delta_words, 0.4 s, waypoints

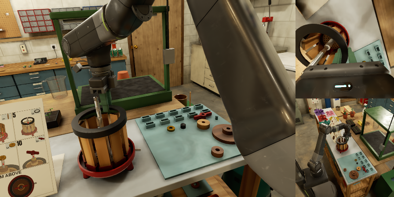R -166 277 572, 0 100 -1, 15 1 99, 20. Base. Camera 471, -3 41 91, 100 7 0

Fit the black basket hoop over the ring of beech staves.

R right 2 up 1 away 2 tipnear 1 close 20 B500500500
